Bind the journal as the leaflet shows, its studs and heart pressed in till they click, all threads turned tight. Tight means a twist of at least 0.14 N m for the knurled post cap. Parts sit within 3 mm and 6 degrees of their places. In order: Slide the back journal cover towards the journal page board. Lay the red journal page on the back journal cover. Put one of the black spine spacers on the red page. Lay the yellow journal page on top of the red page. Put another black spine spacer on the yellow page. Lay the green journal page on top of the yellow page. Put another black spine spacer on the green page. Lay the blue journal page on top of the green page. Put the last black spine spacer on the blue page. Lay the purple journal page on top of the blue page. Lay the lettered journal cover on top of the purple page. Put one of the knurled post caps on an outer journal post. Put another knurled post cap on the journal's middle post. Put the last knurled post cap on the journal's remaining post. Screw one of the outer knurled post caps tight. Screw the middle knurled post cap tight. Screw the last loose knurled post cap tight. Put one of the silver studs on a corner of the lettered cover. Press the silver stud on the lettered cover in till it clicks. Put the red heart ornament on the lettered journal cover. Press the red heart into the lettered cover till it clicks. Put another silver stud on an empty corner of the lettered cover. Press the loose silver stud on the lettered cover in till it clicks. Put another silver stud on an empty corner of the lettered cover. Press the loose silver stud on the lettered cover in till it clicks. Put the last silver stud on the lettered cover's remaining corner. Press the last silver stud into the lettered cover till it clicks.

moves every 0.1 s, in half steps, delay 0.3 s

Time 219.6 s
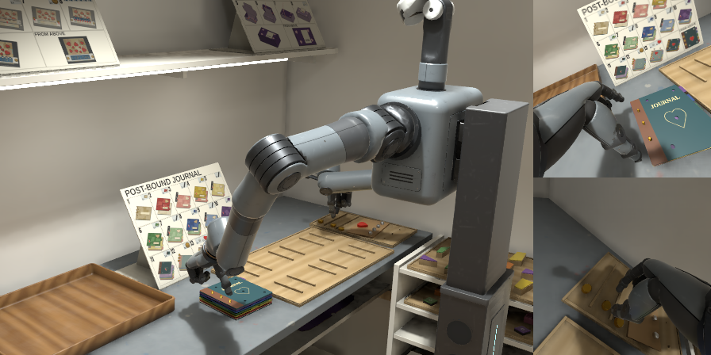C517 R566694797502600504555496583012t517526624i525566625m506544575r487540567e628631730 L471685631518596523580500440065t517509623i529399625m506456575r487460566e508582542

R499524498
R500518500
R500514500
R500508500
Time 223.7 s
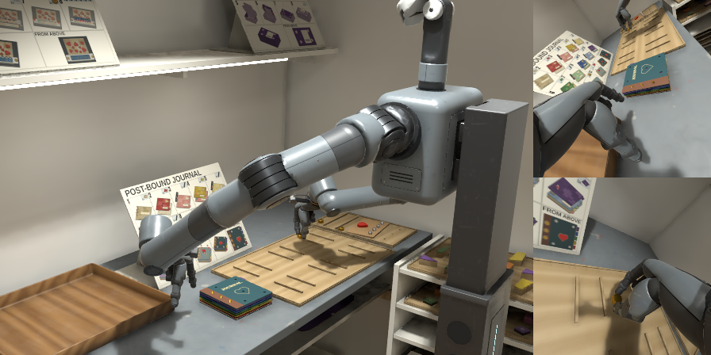C517 R529688727498600504467496594005t515530623i525560625m506545563r487542557e626638721 L453685617502600501475502403065t517509623i529399625m506456575r487460566e503593551

R450498405498464501500e456504485
R452498406500464500500t504510498r500501500e452504483
R452498403500462500500e450502483
R452500403498462501500e448500481
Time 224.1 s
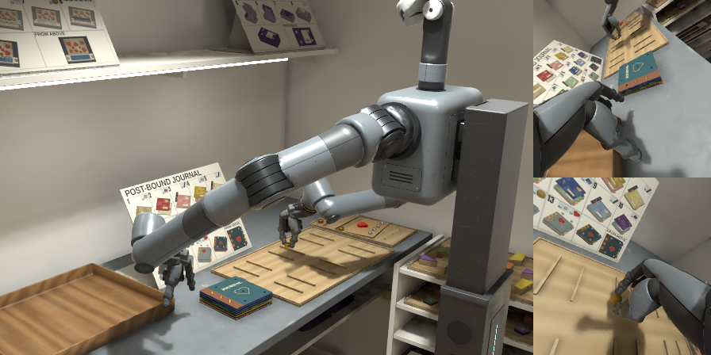C517 R519687706497600504442496581005t515530623i525560625m506545563r487542557e617639719 L451685615500600500465500406065t517509623i529399625m506456575r487460566e502594552

R450498405498462501500e447498480
R450498405499462498500e445496477
R452498403500462500500e442492473
R452498403498464501500e444490472
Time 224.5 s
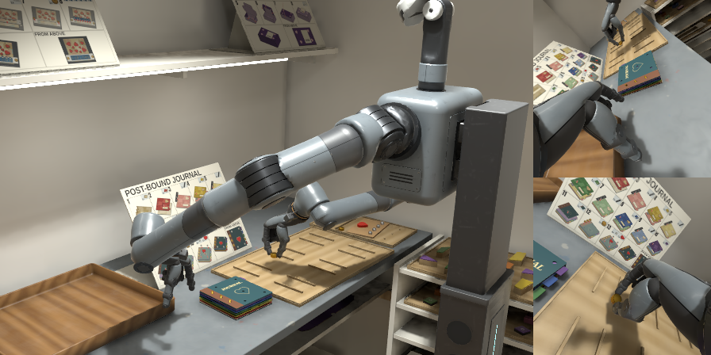C517 R508687686497600503422496562006t517530624i525559625m506545563r486543557e606639714 L451685615499600500465500406065t517509623i529399625m506456575r487460566e502594552

R450498405498464501500
R450496405498462501500
R450496405498462501500
R452498406498464501500e441478459
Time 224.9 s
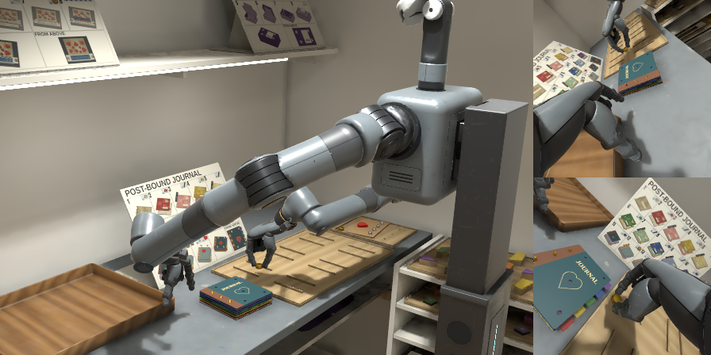C517 R497687665497600502408496538006t517530624i525559625m506545563r486543557e593637708 L451685615499600500465500406065t517509623i529399625m506456575r487460566e502594552

R456502413498466501500e445474461
R463506425498470501500e447470467
R473510445498478501500e453468481 L500500500
R481512464498486501500e463470491
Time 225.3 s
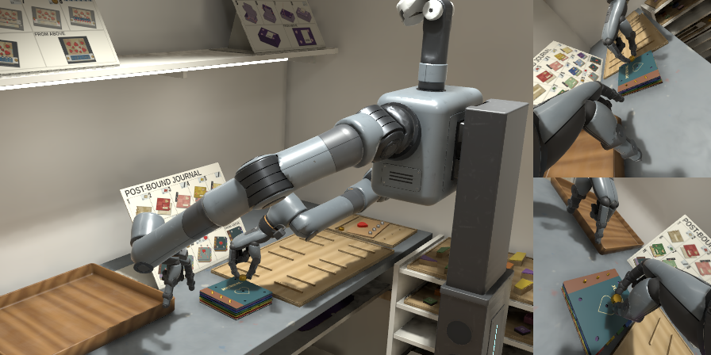C517 R486686644496600501401496511006t517530624i525559625m506545563r486543557e581633699 L451685615499600500465500406065t517509623i529399625m506456575r487460566e502594552

R491512484499494498500e476480498
R498508497499498498500e487488502
R500504500e495494504
R500500500498500501500
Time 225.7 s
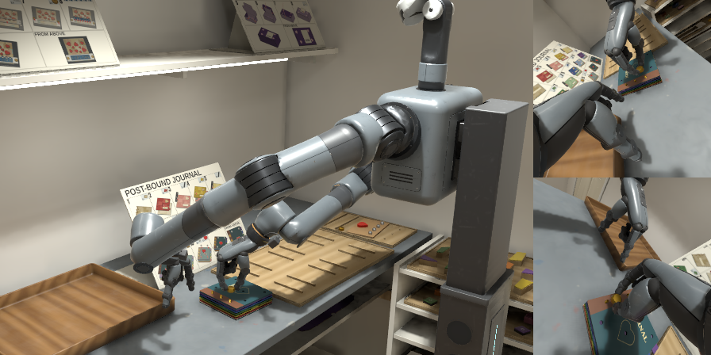C517 R481689633496600500400496497006t517530624i525559625m506545563r486543557e573627696 L451685615500600500465500406065t517509623i529399625m506456575r487460566e502594552

hold
Rt502511497
hold
hold
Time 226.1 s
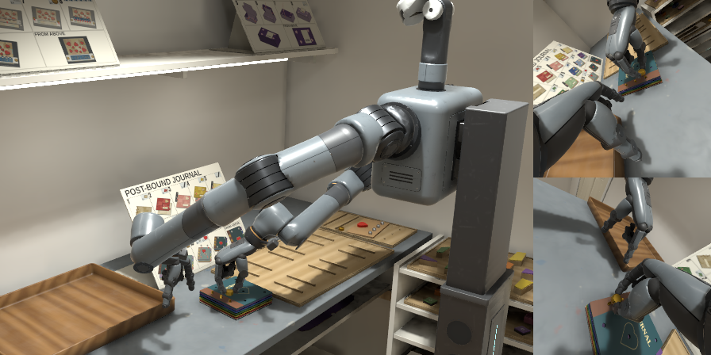C517 R481690633496600500400496496006t517530624i525559625m506545563r486543557e572626696 L451685615500600500465500406065t517509623i529399625m506456575r487460566e502594552

R501502502
R501506502499500498500e492492506
R501510502498500497500e488486507
R500512500496500495500e490488503
